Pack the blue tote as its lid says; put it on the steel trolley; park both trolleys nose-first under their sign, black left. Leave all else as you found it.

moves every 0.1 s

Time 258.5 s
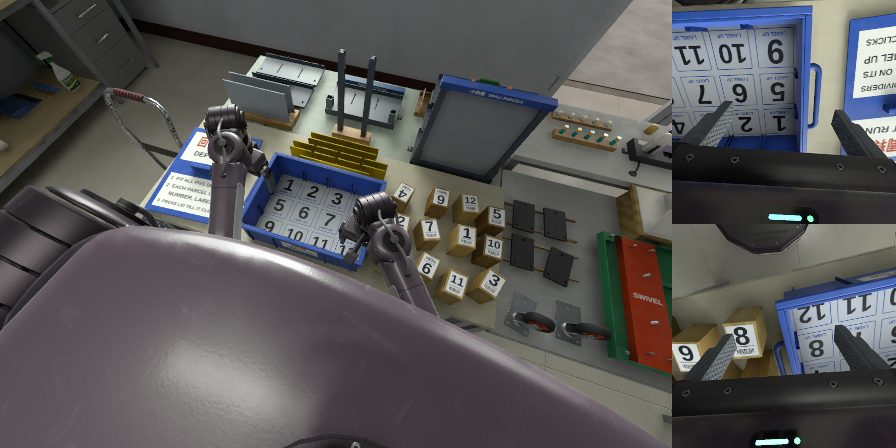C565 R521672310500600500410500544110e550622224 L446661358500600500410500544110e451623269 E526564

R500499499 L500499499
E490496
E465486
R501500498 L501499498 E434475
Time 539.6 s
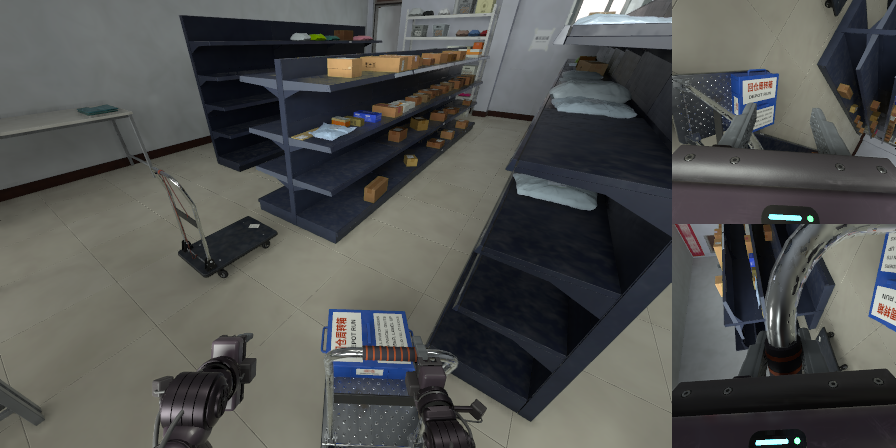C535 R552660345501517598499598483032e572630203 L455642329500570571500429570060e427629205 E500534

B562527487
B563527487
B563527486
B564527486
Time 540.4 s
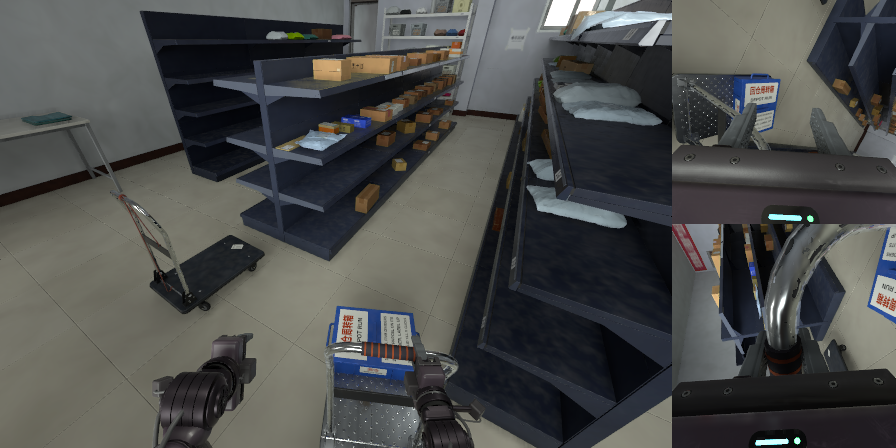C535 R552660344501518598499598482032e572629202 L455643328500570571500429570060e428629205 E500534

B553523489
B549521490
B544519490
B539517491
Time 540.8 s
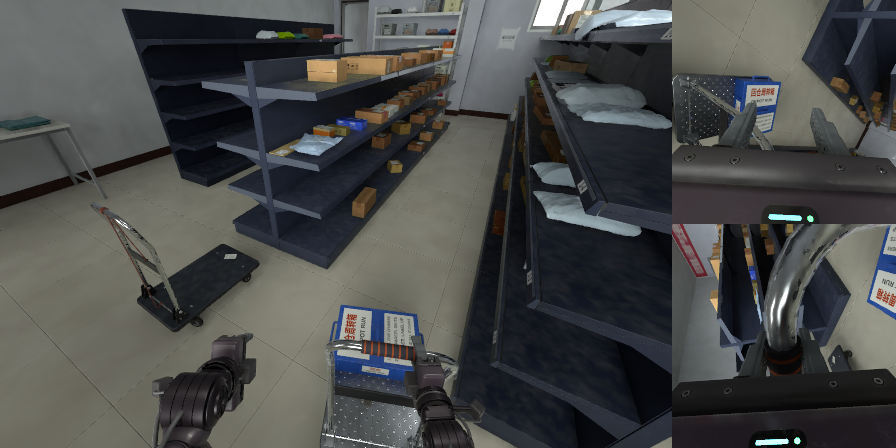C535 R552660344501518598498598482032e572629202 L455643328500571571500429571060e427629205 E500534

B535515493
B529513494
B523510495
B517507496
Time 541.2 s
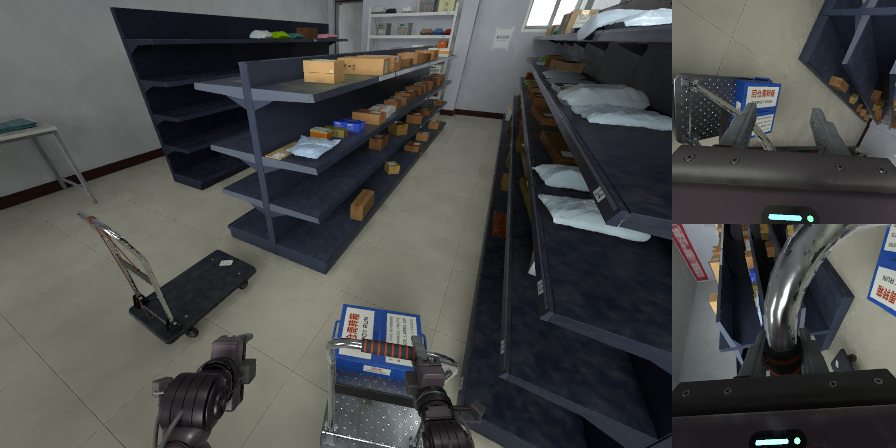C535 R552660344501518598498598482032e571629203 L455643328500571571500429571060e427629207 E500534

B511505498
hold
hold
hold
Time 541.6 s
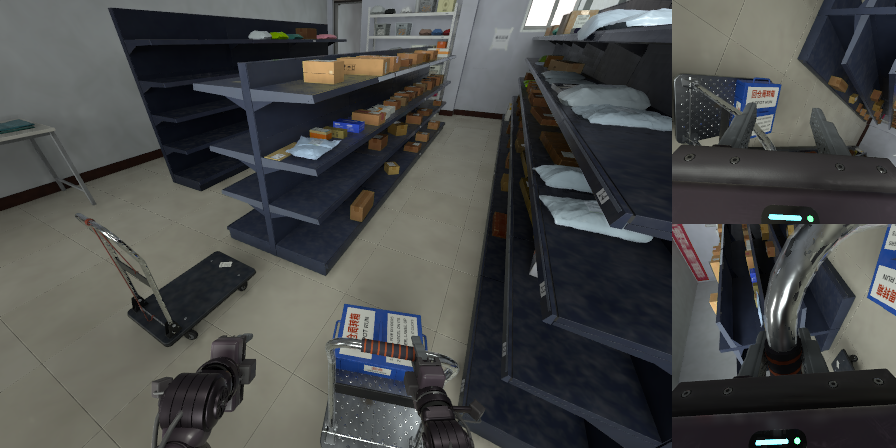C535 R552660344501518598498598482032e571629205 L455642328500570571500429570060e426629208 E500534

hold
hold
hold
hold
hold
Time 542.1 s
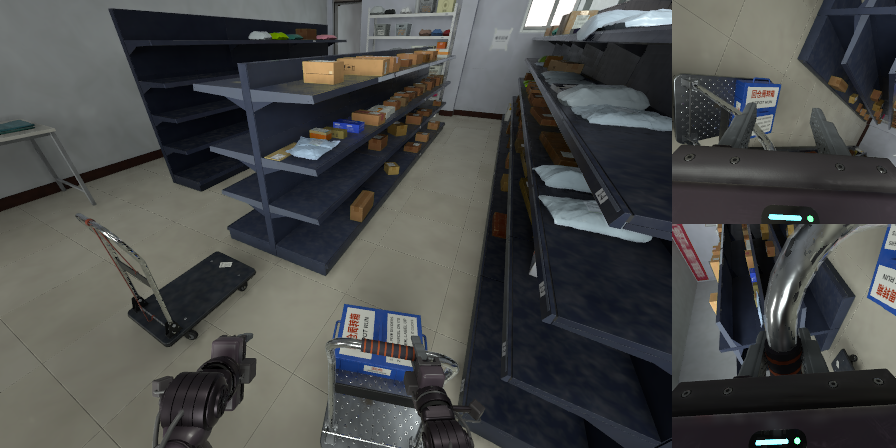C535 R552660345501518598498598482032e571630205 L455643328500570571500429570060e426629209 E500534

R500499499500500500500 B501501499
B504504497
B510509494
B516514491
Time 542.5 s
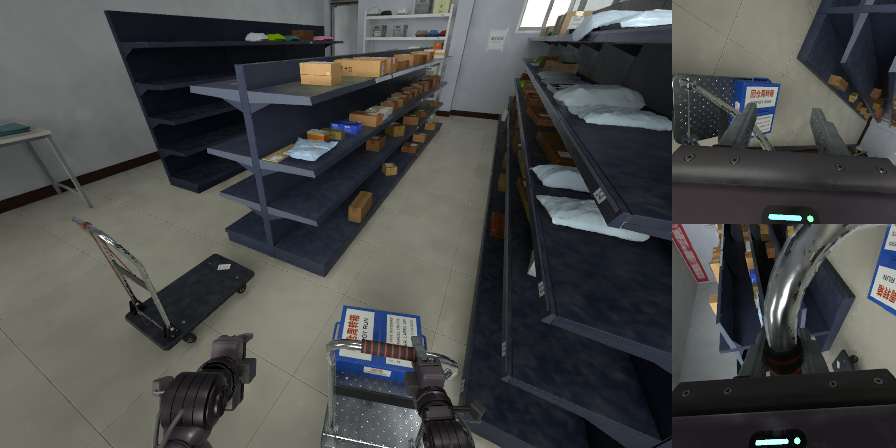C535 R551660345500518598498598482032e571630205 L455642329500570571500429570060e426629209 E500534

B522519488
B527523485
B532527482
B536531479
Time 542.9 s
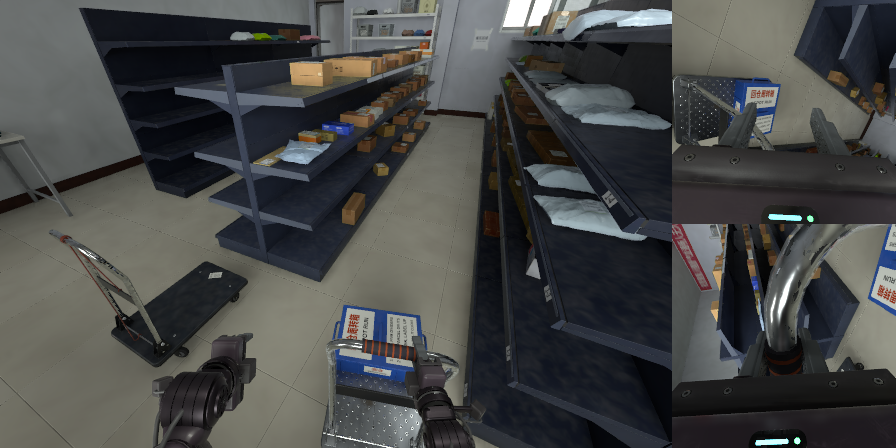C535 R552660345501518598498598482032e572629204 L455642329500570571500429570060e427629206 E500534

B540534476
B544536474
B547539472
B549541471
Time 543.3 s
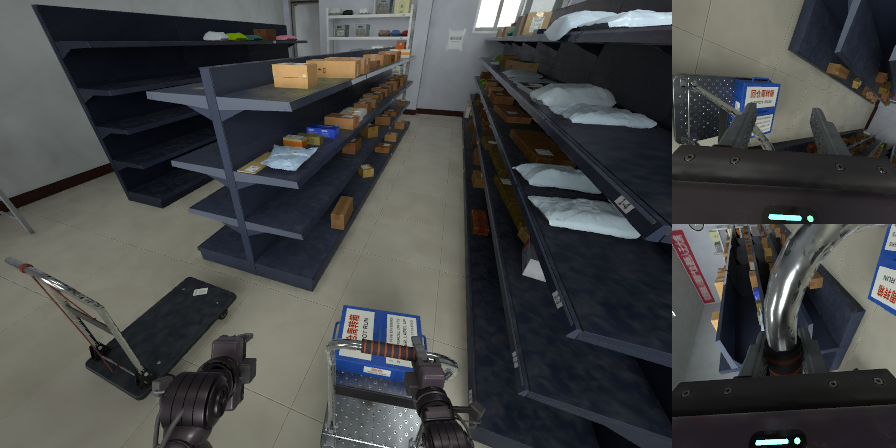C535 R552660344501518598497598482032e573630203 L455642329500570571500429570060e428629206 E500534

B551543470
B553544468
B554545468
B554545468
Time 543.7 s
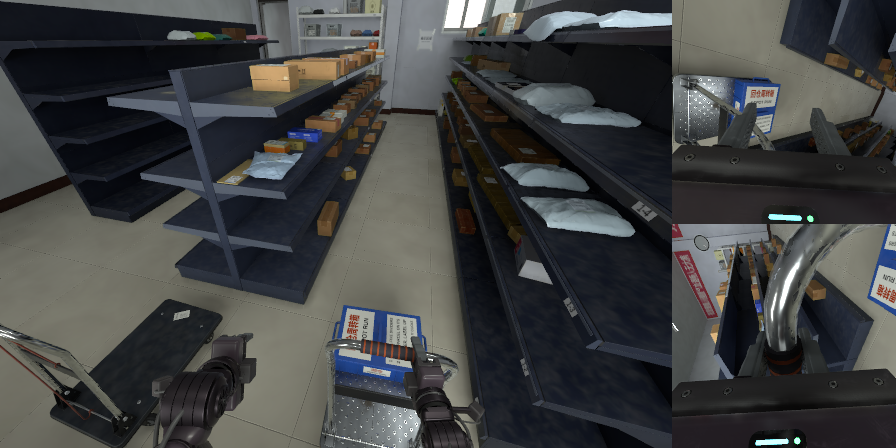C535 R551660344501518598497598482032e573629203 L455643329500570571500429570060e429629205 E500534

B554544468
B553543469
B551542470
B548540471
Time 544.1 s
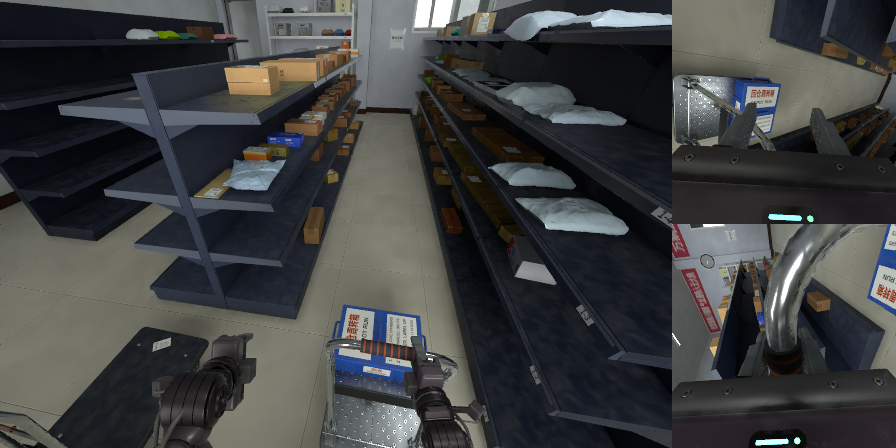C535 R552660344501518598497598482032e573629203 L455643328500571571500429571060e429629205 E500534

B545538473
B542536475
B539533477
B535529479
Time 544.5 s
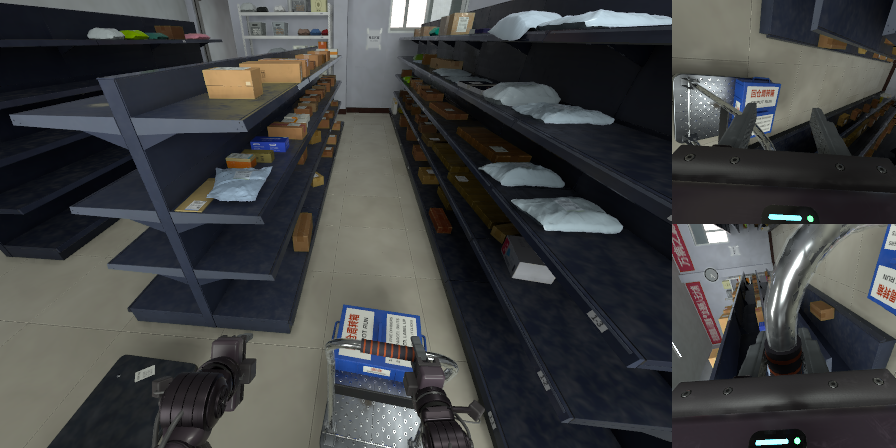C535 R552660344501518598497598482032e573629203 L455643328500570571500429570060e428629206 E500534

B530525482
B524521486
B519516489
B514512491
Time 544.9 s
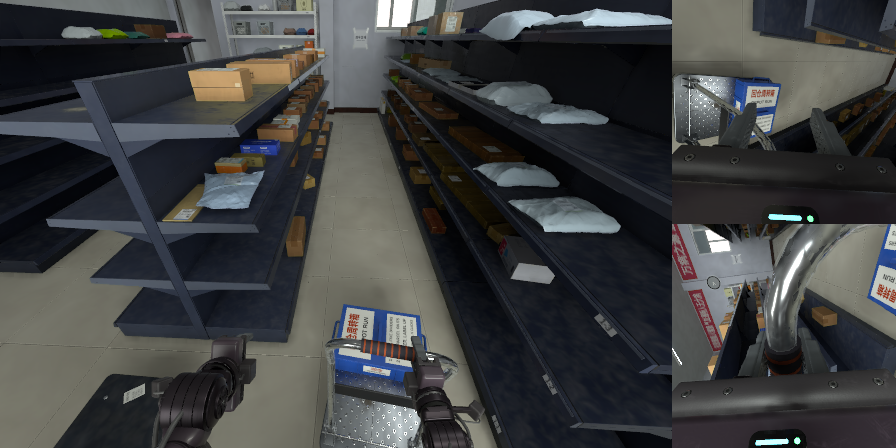C535 R552660344501518598497598482032e572629204 L455643328500571571500429571060e427629207 E500534

B508507495
hold
hold
hold
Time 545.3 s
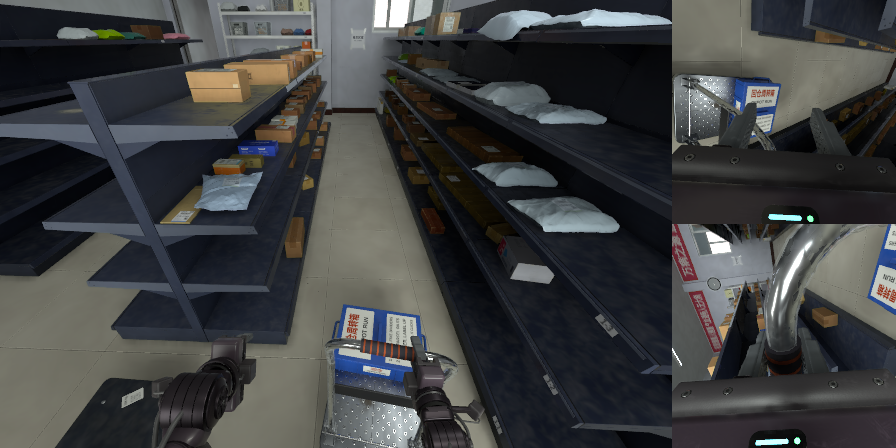C535 R551660344501518598497598482032e570629205 L455642328500570571500429570060e426629208 E500534

hold
hold
hold
hold
R500499499500500500500
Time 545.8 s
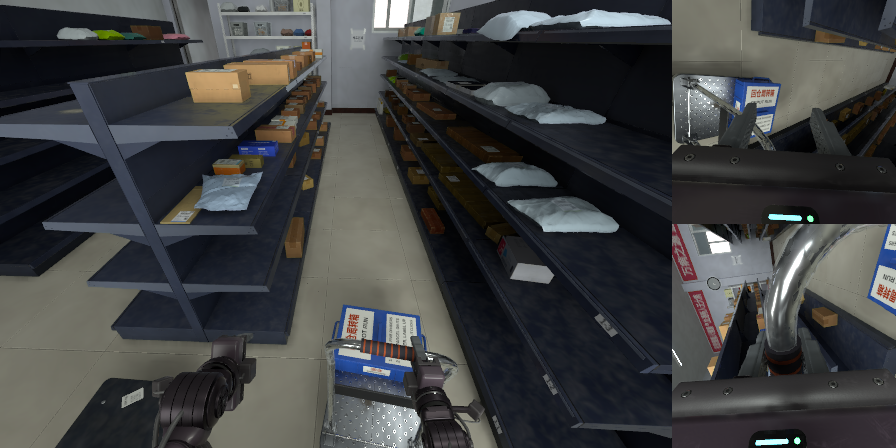C535 R551660344500518598497598482032e571629205 L455643328500570571500429570060e426629209 E500534

B502500500
B506499500
B511497500
B517496500
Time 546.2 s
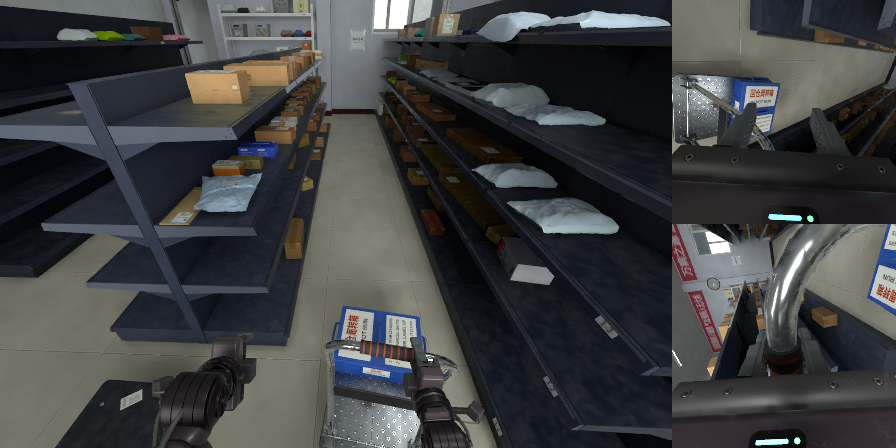C535 R551660344501518598497598482032e571629205 L455642329500570571500429570060e426629210 E500534

B524495500
R503499505 B529494500
B534493500
B538493500
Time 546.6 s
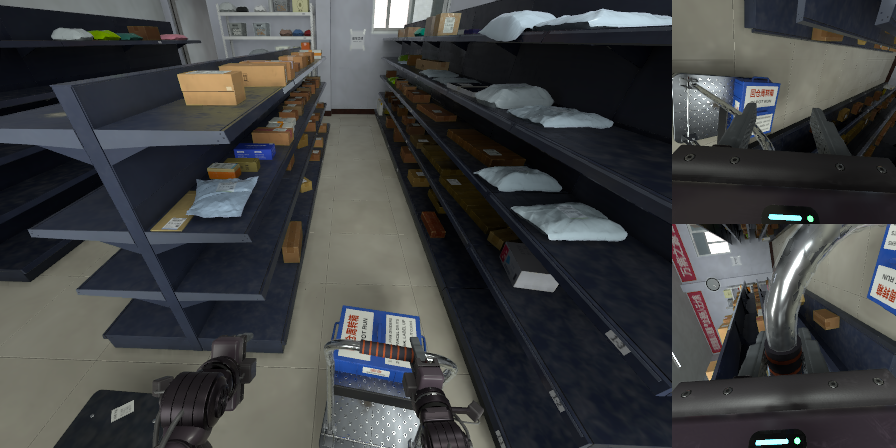C535 R551660344501518598497598482032e571629205 L455643329500570571500429570060e426629209 E500534

B543492499
B547490499
B550489500
B553489500
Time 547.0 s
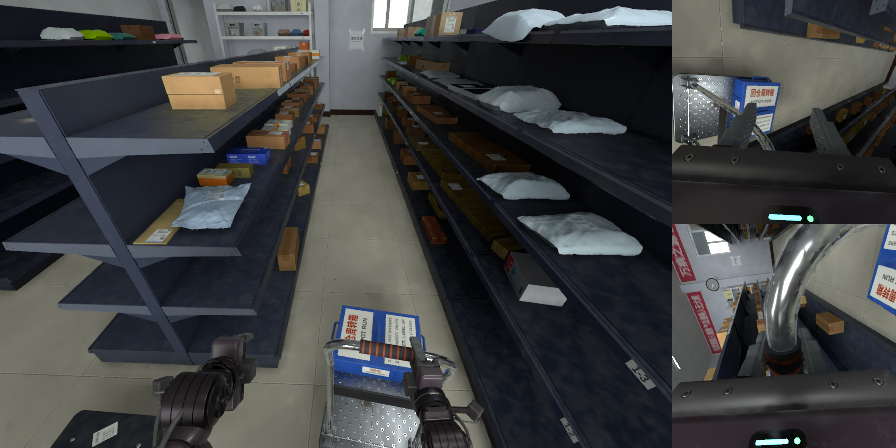C535 R551660344500518598497598482032e571629205 L455643329500570571500429570060e426629209 E500534

B557488500
B560488499
B561488499
B563487500
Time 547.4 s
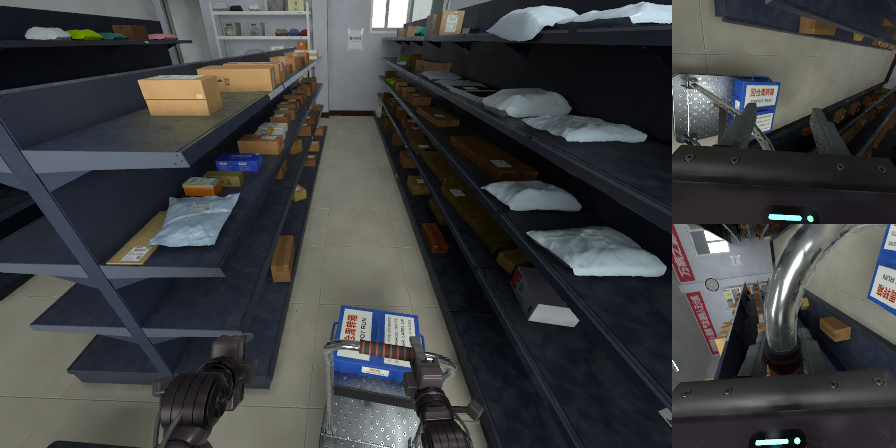C535 R551660344500518598497598482032e571629205 L455643329500570571500429570060e426629209 E500534

B564487500
B564487500
B563487499
B563487500
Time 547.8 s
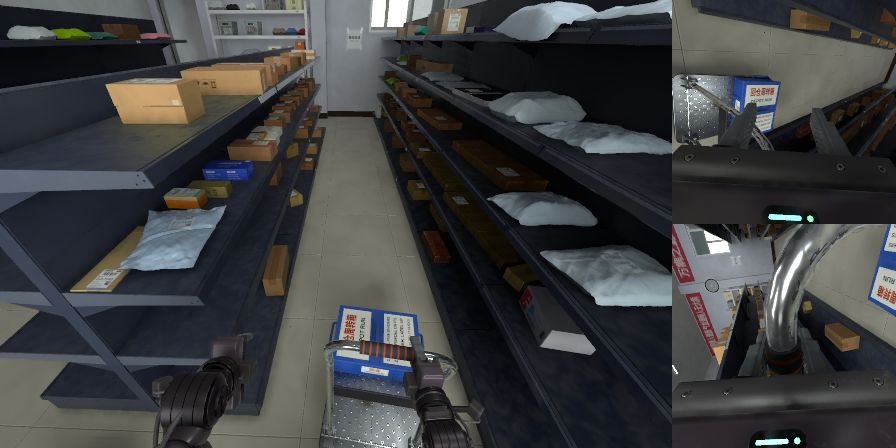C535 R551660344499518598497598482032e571629205 L455643328500571571500429571060e426629208 E500534

B562487500
B561488500
B558488499
B555489499
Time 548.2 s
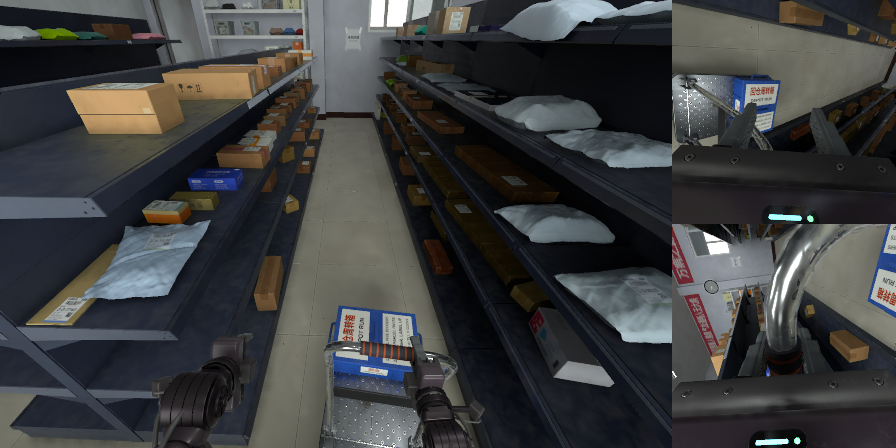C535 R551660344499518598497598482032e571629204 L455643328500571571500429571060e426629208 E500534

B552489500
B549490500
B545491500
B541492500
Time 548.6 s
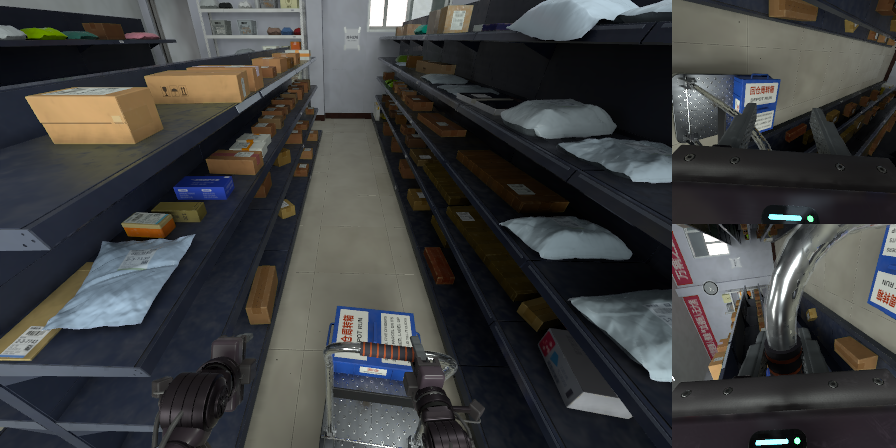C535 R551660344500518598498598482032e571629204 L455643328500571571500429571060e426629208 E500534

B536493500
B531494500
B525495500
B520496500
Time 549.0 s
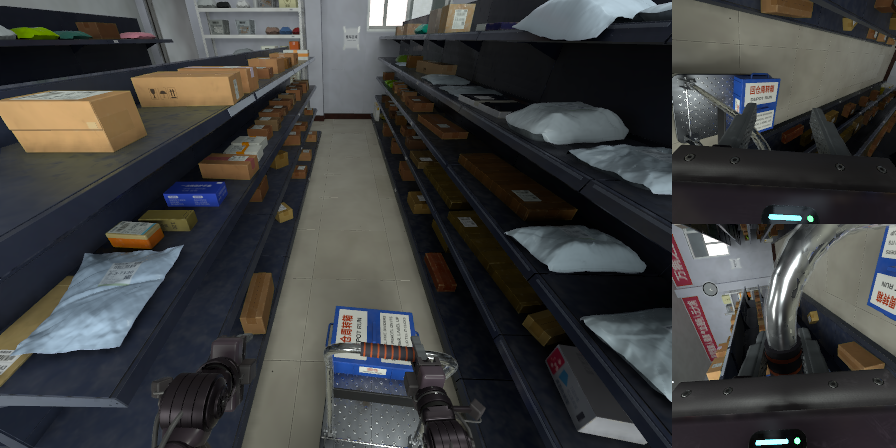C535 R551660344500518598498598482032e571629204 L455643328500571571500429571060e426628208 E500534

B515497500
B509498500
hold
hold
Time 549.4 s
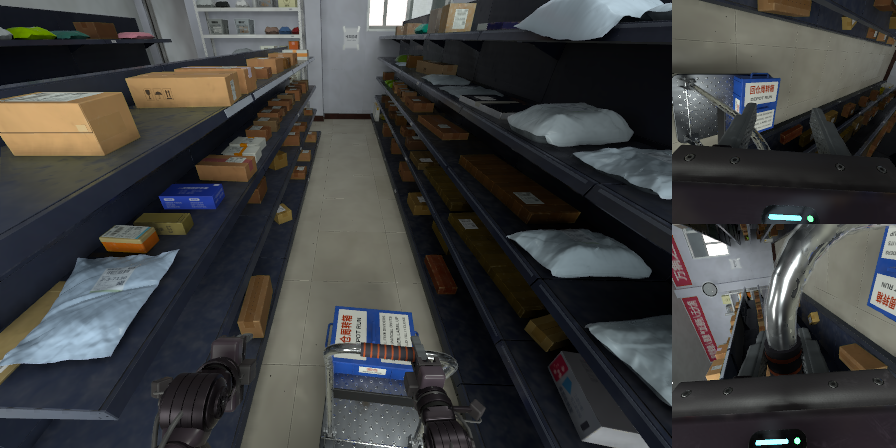C535 R551660344500518598498598482032e571629204 L455643328500571571500429571060e425628208 E500534

hold
hold
hold
R500500500500500500500
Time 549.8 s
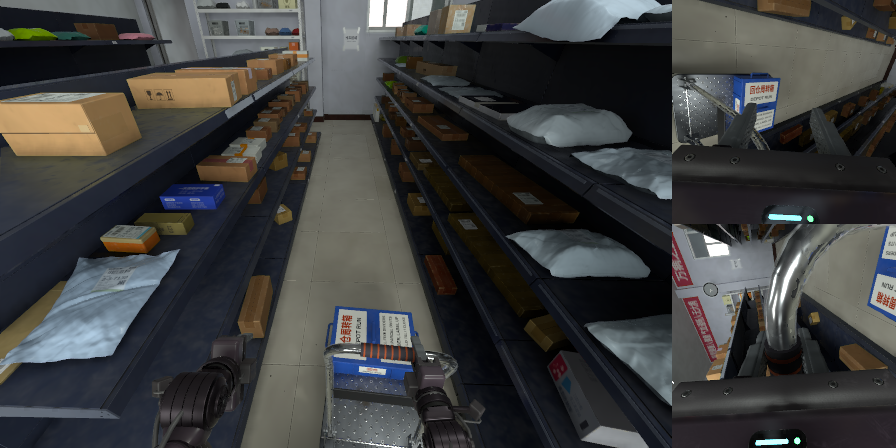C535 R551660344500518598498598482032e571629205 L455642328500570571500429570060e426629209 E500534

B503499500
B508498500
B514498500
B520497501
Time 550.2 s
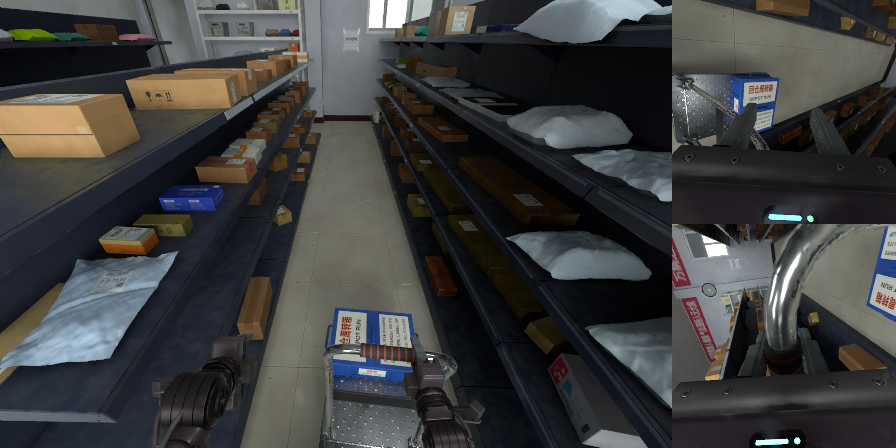C535 R551660344500519598498598481032e571629206 L455642329500570571500429570060e426629210 E500534

B525495501
B530494501
B535493501
B540492501
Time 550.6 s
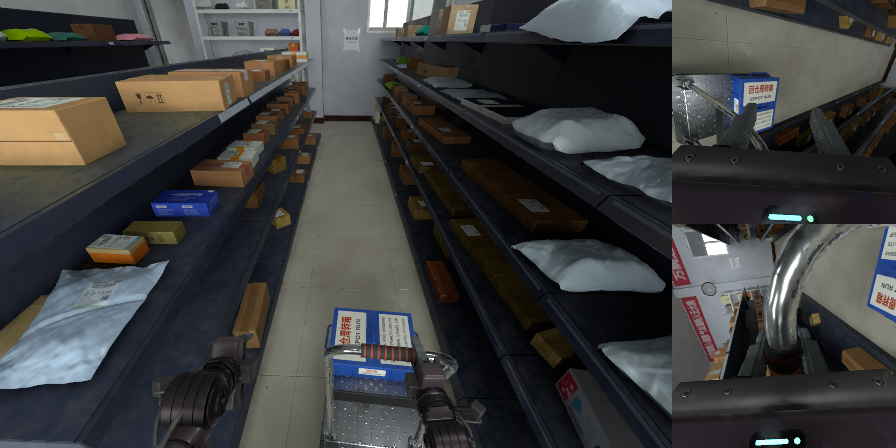C535 R551660344499519598498598481032e571629205 L455642329500570571500429570060e426629209 E500534

B544492501
B547491501
B551490501
B554490501
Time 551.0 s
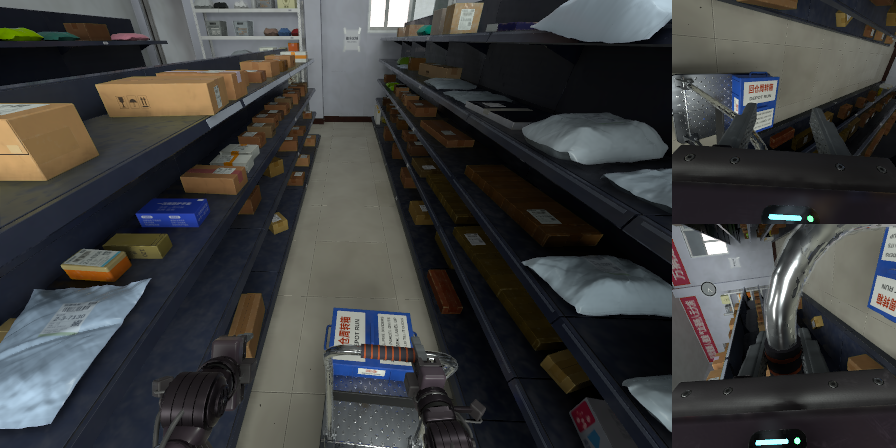C535 R551660344499518598498598482032e572629205 L455642329500570571500429570060e426629209 E500534

B557489501
B560488501
B561488501
B562488501
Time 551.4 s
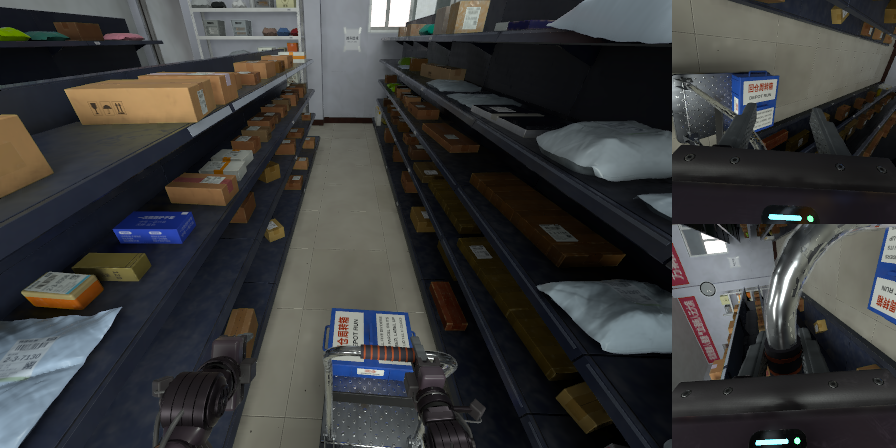C535 R551660344499518598498598482032e571629205 L455643329500570571500429570060e426629209 E500534

B564488502
B565488502
B564488501
B563488501
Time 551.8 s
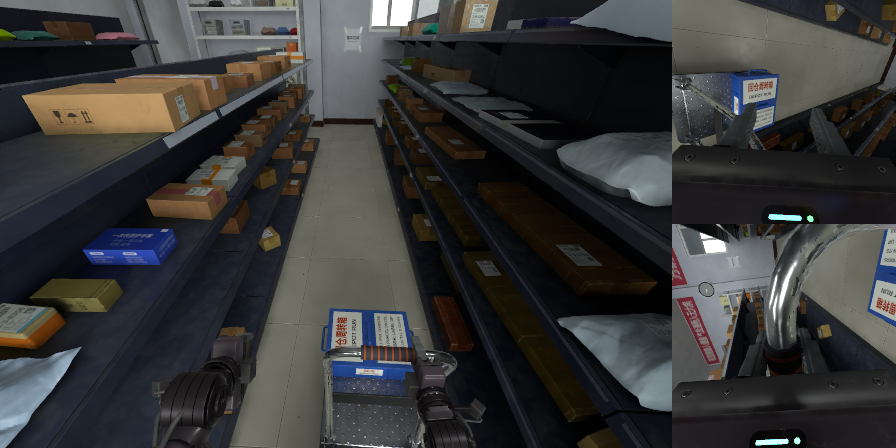C535 R551660344499518598498598482032e572629205 L455643329500570571500429570060e426629209 E500534

B562488501
B560488501
B559489501
B556489502
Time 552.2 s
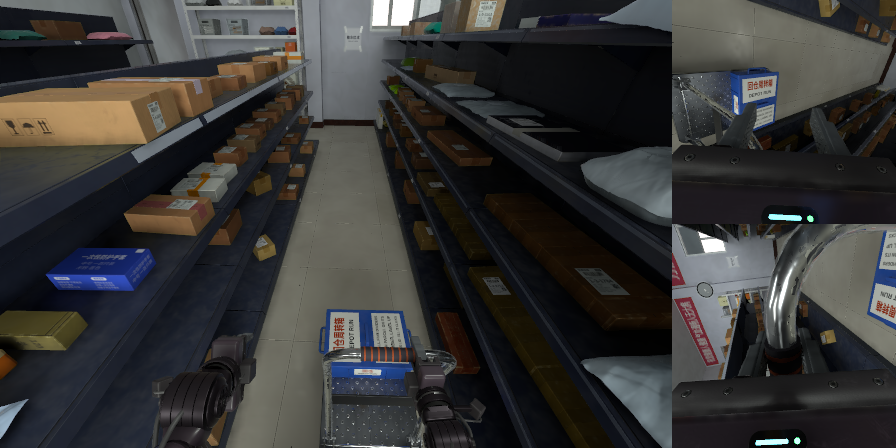C535 R551660344499519598499598481032e571629205 L455643328500570571500429570060e426629209 E500534

B553490502
B550490501
B546491501
B542492501
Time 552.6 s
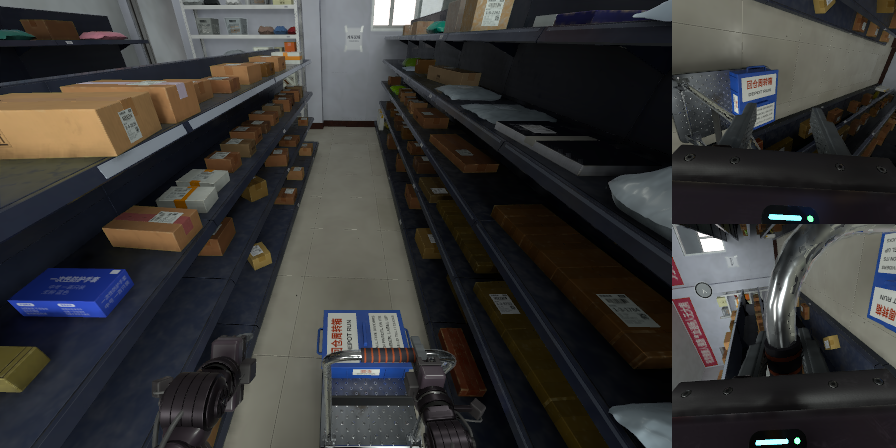C535 R551660344499519598499598481032e572629204 L455643328500571571500429571060e426629208 E500534

B537493501
B533494500
B528495500
B523496501
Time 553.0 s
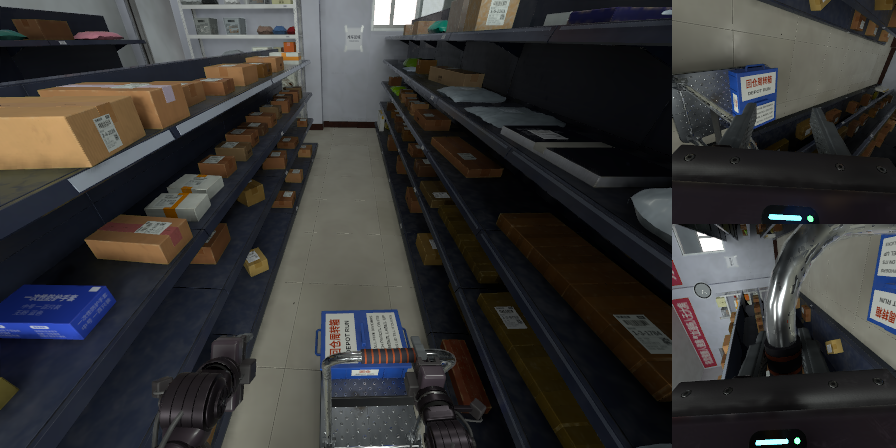C535 R551660344499519598499598481032e572629204 L455643328500571571500429571060e426629208 E500534

B517496501
B511497500
B506499500
hold
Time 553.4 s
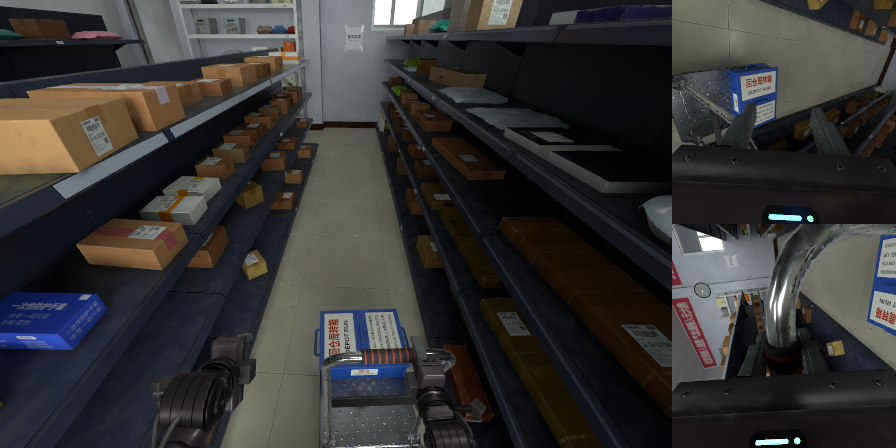C535 R551660344499519598499598481032e571629204 L455643328500571571500429571060e425629208 E500534

hold
hold
hold
hold
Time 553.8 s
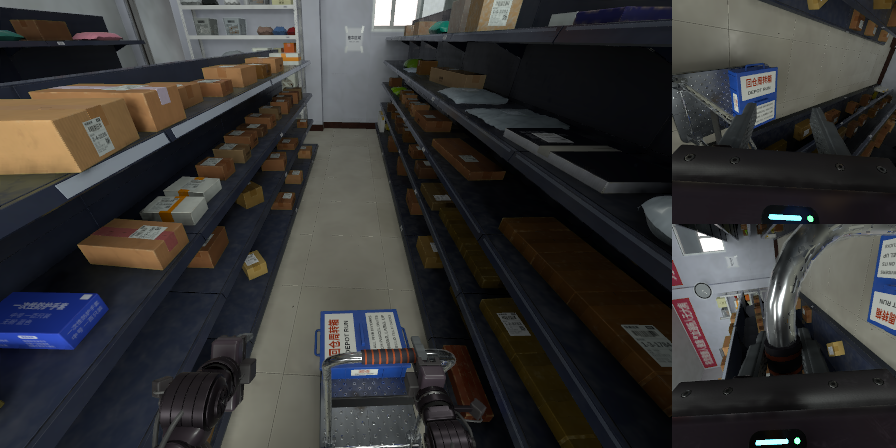C535 R552660344499519598499598481032e572629205 L455642328500570571500429570060e426629209 E500534

R500500500500500500500 B501500500
B505500500
B511501500
B517502500
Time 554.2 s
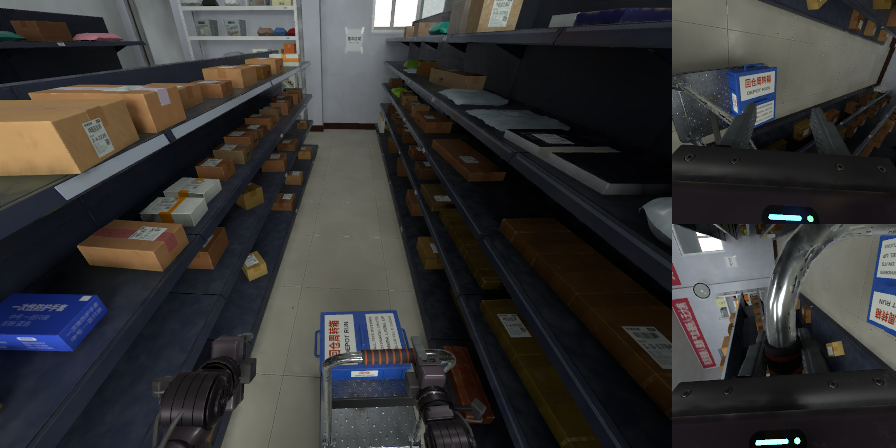C535 R552660345499519598499598481032e572629206 L455642329500570571500429570060e426629210 E500534

B522502500
B528502501
B533503501
B537504501
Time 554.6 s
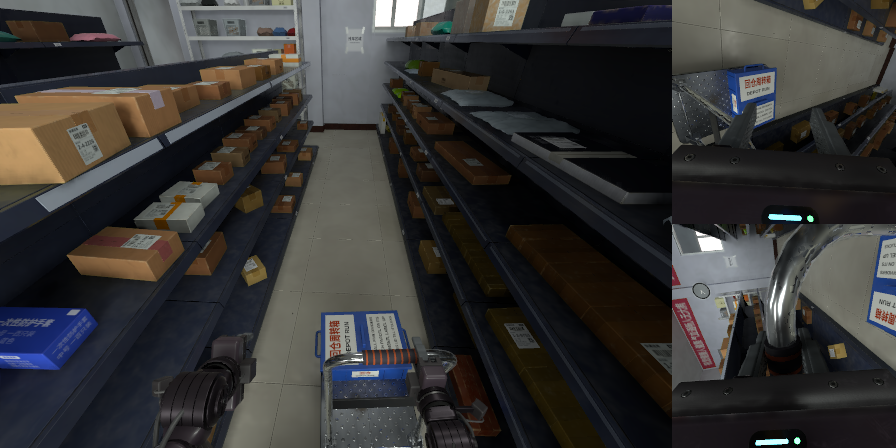C535 R552660344499519598499598481032e572629205 L455642329500570571500429570060e426629210 E500534

B541504500
B546504501
B549505501
B553505501
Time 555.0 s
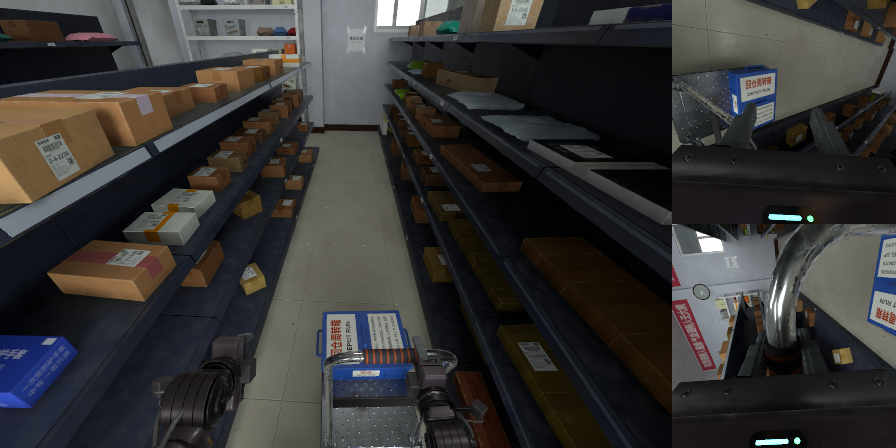C535 R552660344500519598499598481032e571629205 L455642329500570571500429570060e426629209 E500534

B556505500
B558505500
B560506501
R497500500 B562506501
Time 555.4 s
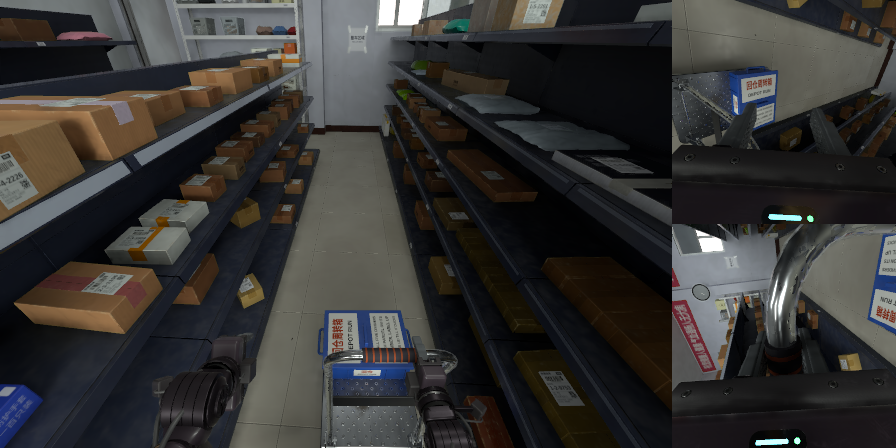C535 R552660344501518598499598482032e571629205 L455642329500570571500429570060e426629209 E500534

B563506501
B564505501
B565506501
B564506500
